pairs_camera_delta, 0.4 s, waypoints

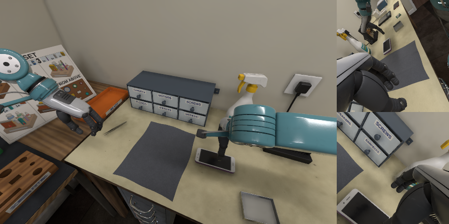R 172 106 460, 0 76 65, 32 -62 72, 82, tips 15 -2 124, 21 95 126, 4 96 125. L -250 58 430, 1 75 66, -100 -1 2, 28, tips 15 -25 124, 21 -68 125, 4 -69 125. Base. Camera 478, 0 -76 -66

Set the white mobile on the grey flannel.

R: position x=+0 y=+37 z=+31 grip=-1 thumb thumb_x=+0 thumb_y=+0 thumb_z=+0 index index_x=+0 index_y=+0 index_z=+0 middle middle_x=+0 middle_y=-1 middle_z=+0 | L: position x=+1 y=+48 z=+20 rotation rx=+0.1 ry=+10.1 rz=+9.1 grip=+4 thumb thumb_x=+0 thumb_y=+1 thumb_z=+0 index index_x=+0 index_y=-2 index_z=+0 middle middle_x=+0 middle_y=-1 middle_z=+0 | base forward=+0 left=+0 turn_left=+0.0
